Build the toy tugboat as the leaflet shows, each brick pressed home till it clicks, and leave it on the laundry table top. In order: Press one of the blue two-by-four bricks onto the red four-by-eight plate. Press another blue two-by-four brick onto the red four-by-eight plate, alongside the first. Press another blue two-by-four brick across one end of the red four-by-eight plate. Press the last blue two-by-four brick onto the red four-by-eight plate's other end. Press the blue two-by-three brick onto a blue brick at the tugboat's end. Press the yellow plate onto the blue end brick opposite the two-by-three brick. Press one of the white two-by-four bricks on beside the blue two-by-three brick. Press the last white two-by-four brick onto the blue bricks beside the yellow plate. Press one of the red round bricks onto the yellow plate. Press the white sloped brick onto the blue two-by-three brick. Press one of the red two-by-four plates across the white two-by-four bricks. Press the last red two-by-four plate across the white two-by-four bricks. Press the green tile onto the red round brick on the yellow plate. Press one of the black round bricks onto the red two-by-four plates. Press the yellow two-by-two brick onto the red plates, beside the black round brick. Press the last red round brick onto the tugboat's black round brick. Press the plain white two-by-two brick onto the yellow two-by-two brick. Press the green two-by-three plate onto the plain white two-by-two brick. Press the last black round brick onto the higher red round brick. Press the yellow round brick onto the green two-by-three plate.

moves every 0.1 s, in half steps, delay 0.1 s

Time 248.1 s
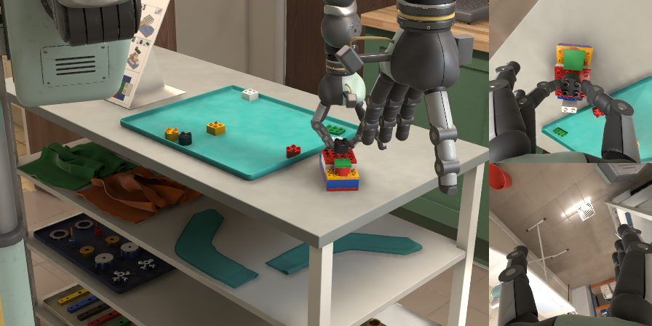C523 R545587459500600500471501596126t500425645i523574647m500574647r477574647e471498451 L547650625505600501400505498026t500524645i523423645m500480646r477421645e490550668

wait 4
L496500502500500502500
L496502504500500504500
L498506502
L498510502
L496512500
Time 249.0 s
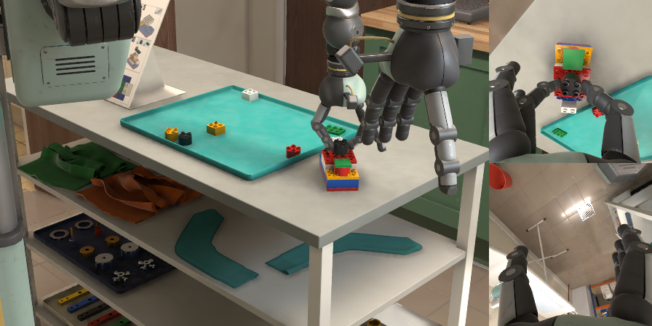C523 R545587459500600500471501596126t500425645i523574647m500574647r477574647e471498451 L547652625503600501400503498026t500524645i523423645m500480646r477421645e491551667

L496510502
L498508502
L498506502
L498502500
hold
hold
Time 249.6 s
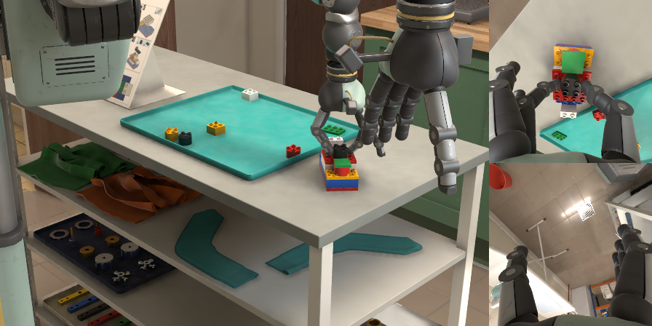C523 R545587459500600500471501596126t500425645i523574647m500574647r477574647e471498451 L547654625503600501400503498026t500524645i523423645m500480646r477421645e491553666

Lt500493498m500509497
Lt500499500m500500501
Lt500501500m500499500
hold
Lt500501500m500500499
Lt500501500i500498499m500499500r500498499
Lt500505500i500497499m500494500r500497499
Lt500507500i500488494m500493500r500487493
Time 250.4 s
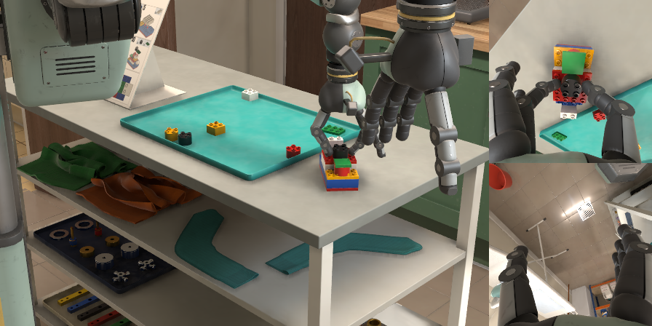C523 R545587459500600500471501596126t500425645i523574647m500574647r477574647e471498451 L547654625503600501400503498031t500526645i523422645m500478646r477421645e491553666

Lt500506500i500486492r500485491
Lt500502500i500486492r500487491
L498496502i500488492m500499500r500489491
L498488502t500499500i500490493r500491493
L496478502i500493494
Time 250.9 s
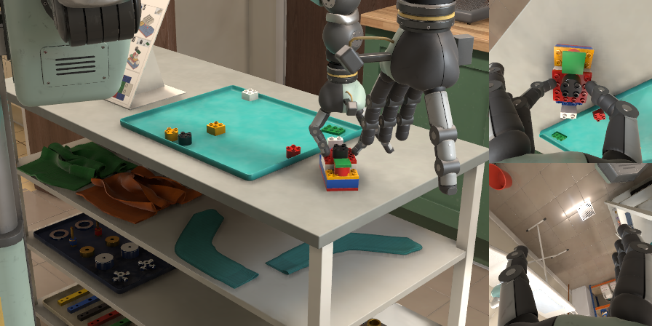C523 R545587459500600500471501596126t500425645i523574647m500574647r477574647e471498451 L547654625503600501400503498042t500531645i523404634m500471646r477403633e491552666

L496468502500500504500r500496497
L496466504
L498472502498500504500e502478496
L496482504498500504500i500498498e502484496
hold
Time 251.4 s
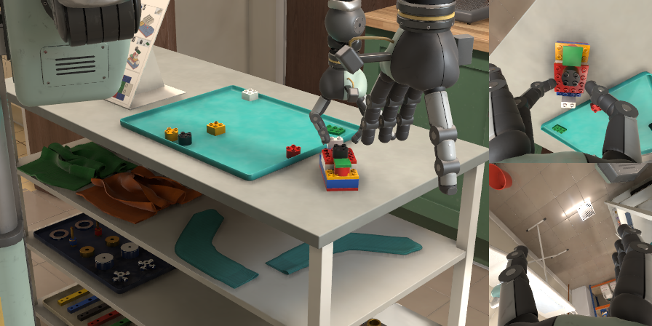C523 R545587459500600500471501596126t500425645i523574647m500574647r477574647e471498451 L547646626501600500400501498042t500531645i523402633m500471646r477398629e491547666

L496498502
L498498502i500497498
hold
Lt500482500i500494494m500509502r500499499
hold
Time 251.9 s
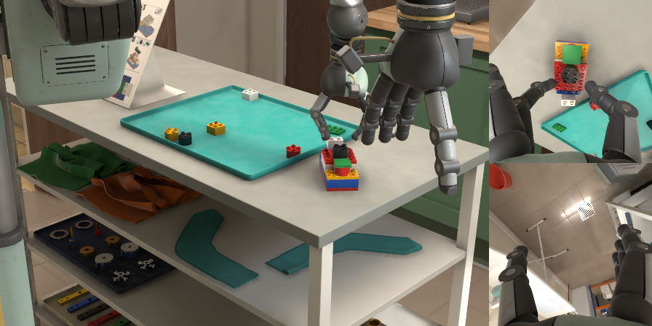C523 R545587459500600500471501596126t500425645i523574647m500574647r477574647e471498450 L547646626500600500400500498041t500530645i523401632m500471646r477398629e491547666

Lt500483500m500510501
Lm500513499
Lm500511499
Lm500508499
hold
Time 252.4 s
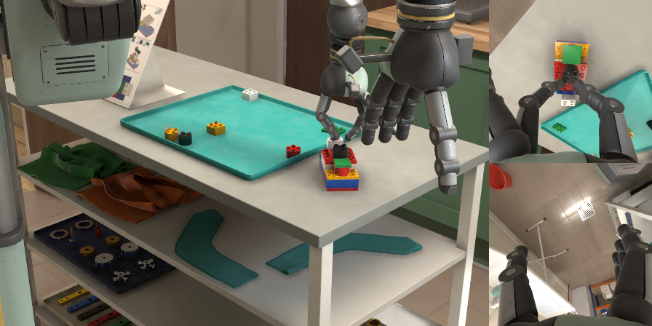C523 R545587459500600500471501596126t500425645i523574647m500574647r477574647e471498450 L547646626500600500400500498006t500512645i523397628m500488647r477397628e491547666

hold
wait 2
L498506500
L498514500
L498516500
L498514500500500498500
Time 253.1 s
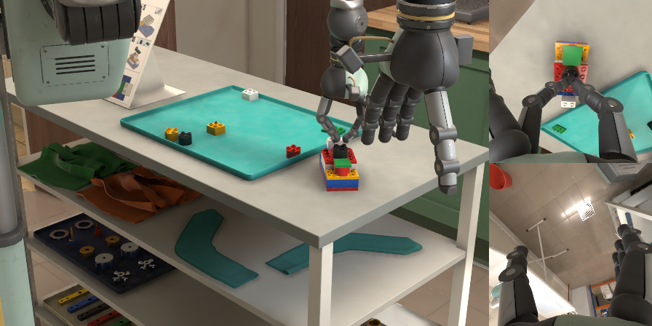C523 R545587459500600500471501596126t500425645i523574647m500574647r477574647e471498450 L547648626500600500400500498003t500511645i523397628m500490647r477397628e491549665

L496516500
L496524502
L496528502m500499500
L494530502t500498499m500495503
L494530502t500496498m500493505
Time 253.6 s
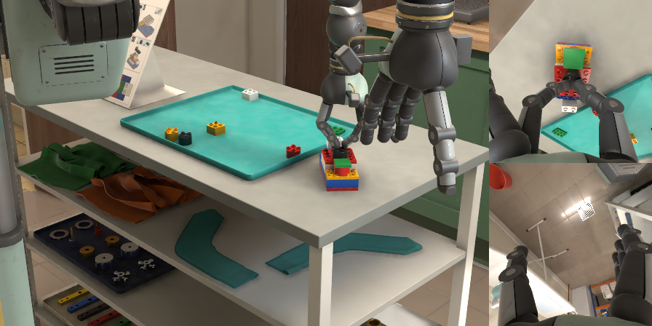C523 R545586459501600500471501596126t500425645i523574647m500574647r477574647e471498451 L547651626501600500400501497002t500513646i523397628m500493644r477397628e492551665

L494526502t500494497m500494504
L492512502t500492497m500495504
L488496503t500490497
L490482502t500490497m500497504
L494472502
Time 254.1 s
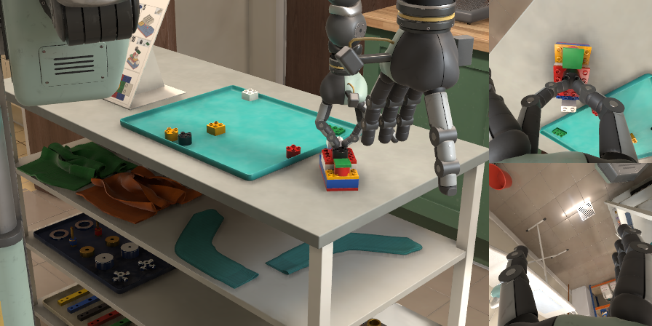C523 R546587460500600500471501596126t500425645i523574647m500574647r477574647e471498451 L546650626501600500400501498001t500509644i523397628m500490646r477397628e491550666

L494470500t500504502m500501500
L496476498
L496486500
Lm500501499
Lt500502500
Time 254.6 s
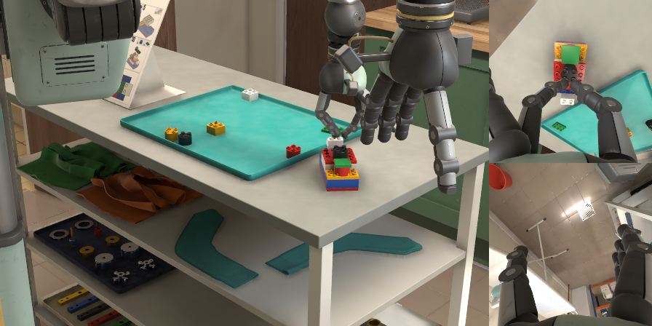C523 R545587459500600500471501596126t500425645i523574647m500574647r477574647e471498451 L546644626501600500400501498002t500510645i523397628m500490647r477397628e490547667

L498500502
L496498502t500502500i500501501m500499500r500501501
L486494511t500505500m500495500e496494506
L473492525500498500500t500508500m500492500e485478523
L454498548500492500500t500510500m500490500e472474541
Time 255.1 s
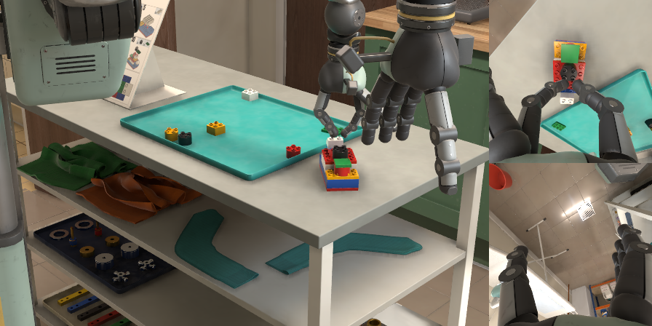C523 R545587459500600500471500596126t500425645i523574647m500574647r477574647e471498450 L545644627500600500400500497007t500513645i523397629m500488647r477397629e489545670

L437506565500484498500t500512500m500489500e457488562
L427510574500478498500t500512500m500488500
L424514580500476498500t500510500m500490500
L424514578500476498500
L423514576500474500500e429506565
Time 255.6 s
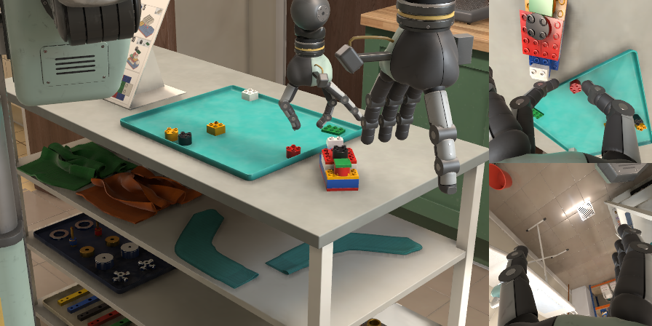C523 R545586460500600500471501596126t500425645i523574647m500574647r477574647e471498451 L527647646502600500402502480038t500528645i523398629m500473647r477398629e472545690

L423514576500474500500e423514564
L425514576500474498500
L424516578502474498500
L422516580502474500500
L424514578500474500500
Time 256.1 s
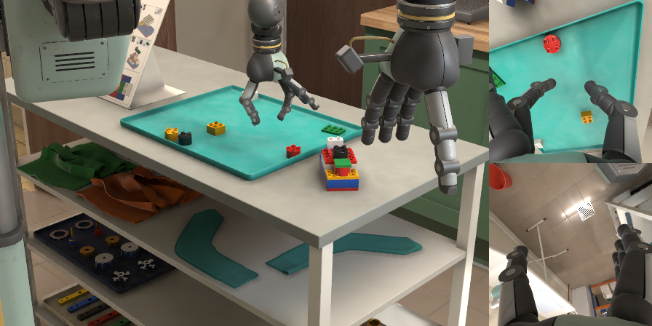C523 R545587459500600500471500596126t500425645i523574647m500574647r477574647e471497450 L507651666503600502410504457042t500530645i523398629m500471647r477398629e449549706

L425514576500476500500
L425516576502476498500
L427516574502476498500
L435516565502480500500
L445518555502486500500
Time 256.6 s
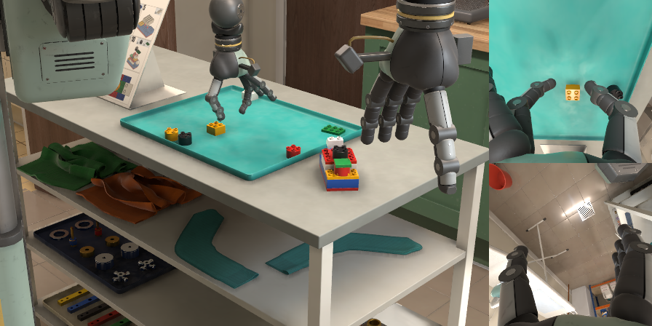C523 R545586460500600500471501596126t500425645i523574647m500574647r477574647e471497450 L487655687504600503422505437042t500530645i523398629m500471647r477398629e423553713

L464522536
L481520517
L494512506
L498504502500500500500
hold
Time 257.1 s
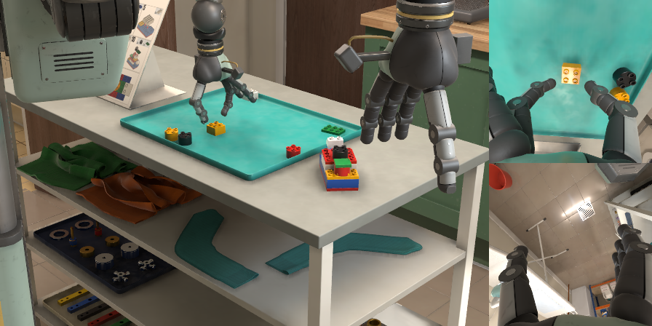C523 R545587460500600499471501596126t500425645i523574647m500574647r477574647e472497450 L481660694504600504425505434042t500530645i523398629m500471647r477398629e417555713

hold
hold
hold
L500498498
L502498496
hold
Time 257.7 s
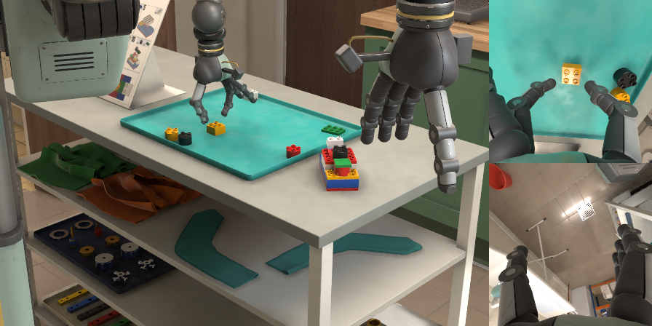C523 R545587460500600499471501596126t500425645i523574647m500574647r477574647e472497450 L481660693504600503425505434042t500530645i523398629m500471647r477398629e417555713

hold
hold
L498510500
L498522500
L498524500
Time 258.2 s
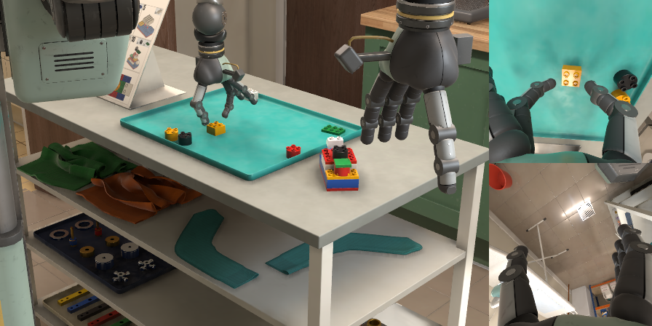C523 R545586460500600499471501596126t500425645i523574647m500574647r477574647e472497450 L481662693504600504425505434042t500530645i523398629m500471647r477398629e418555713

L498520498
L498514500
L498512500
hold
hold
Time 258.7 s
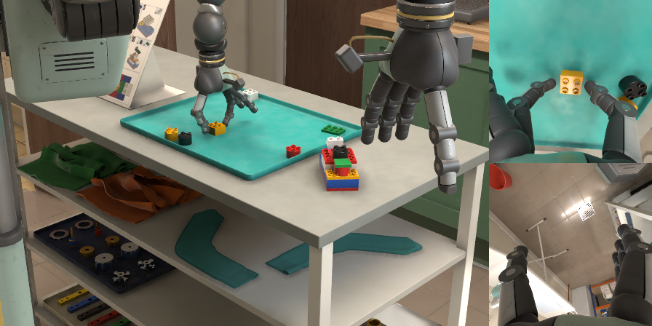C523 R545587460500600499471501596126t500425645i523574647m500574647r477574647e472497450 L481666693504600504425505434042t500530645i523398629m500471647r477398629e420556713

hold
Lt500496500m500504500
Lt500493500m500507500
Lt500495500m500510500
Lt500495500m500505500
Lt500495500m500505500
Lt500497499i500500501m500504499
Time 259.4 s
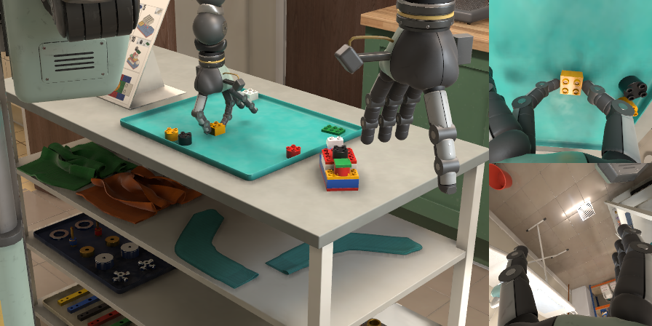C523 R545587460500600499471501596126t500425645i523574647m500574647r477574647e472497450 L481666693504600504425505434029t500524645i523397629m500478647r477398629e419556713

Lt500493498i500502502m500512496r500504503
Lt500489496i500506505m500519493r500506505
Lt500487495i500506505m500520492r500506505
Lt500486496i500506505m500520493r500506505
Lt500487496i500506505r500506505
Li500507505r500507505
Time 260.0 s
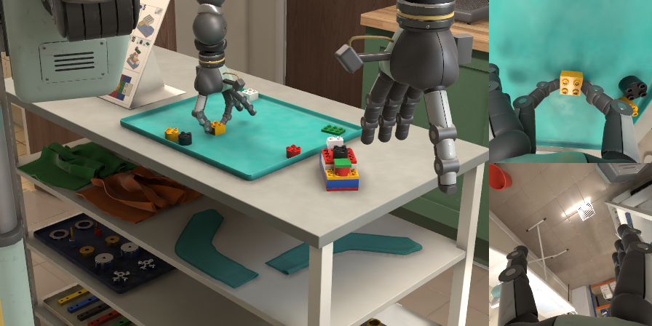C523 R545587460500600499471501596126t500425645i523574647m500574647r477574647e472497450 L481666693504600504425505434026t500523645i523404634m500479646r477405635e419556713

Li500507504r500507504
L498490498i500507504r500505503
L500472498i500507504r500506503
L513456487i500507504r500507504
L533446468500504500500i500507504
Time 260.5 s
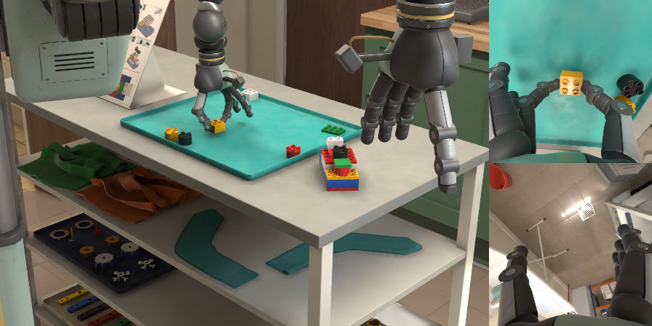C523 R545586460500600499471501596126t500425645i523574647m500574647r477574647e472497450 L482663693504600504425505434026t500523645i523414641m500479646r477414641e419555713

L556450449500514500500i500507503r500505503
L569464437500522500500e590482488
L577476428500526500500e601484479
L579482428500526500500e601486473
L577484426500528500500e599490467
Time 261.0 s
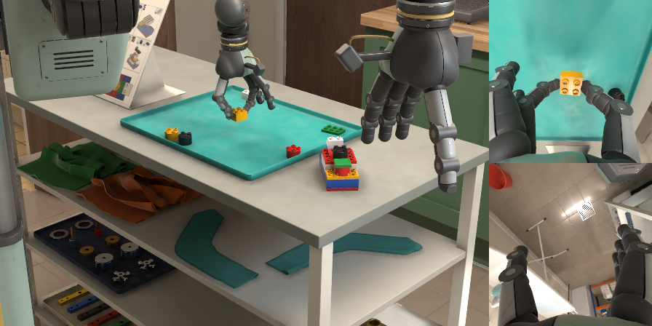C523 R545587460500600499471501596126t500425645i523574647m500574647r477574647e472497450 L499653677505600503415505447026t500523645i523422645m500479646r477420645e441551709

L575480428500528500500e596492459
L575482428498528500500e592492454
L575486428498526500500e590490448
L579484428500526498500
L579482430500528498500
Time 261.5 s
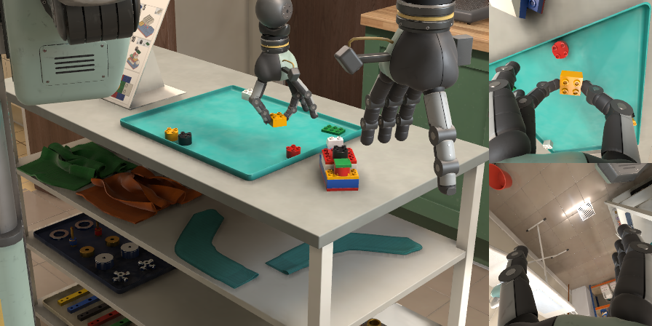C523 R545586460500600499471501596126t500425645i523574647m500574647r477574647e471497450 L521648657504600501404505471026t500523645i523423645m500479646r477421645e466548696

L575486430500528500500
L575482428500526500500
L569488435500522498500e565490427
L561494443500516498500
L544502458500510498500
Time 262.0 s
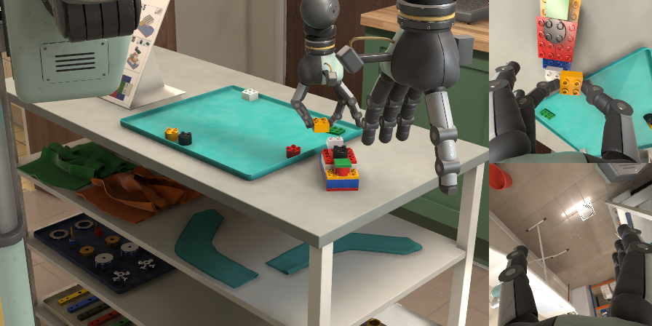C523 R545587459500600500471501596126t500425645i523574647m500574647r477574647e471498450 L541645639505600501400505494026t500523645i523423645m500479646r477421645e484547677

L525510477
L508514494
L500508500
hold
hold
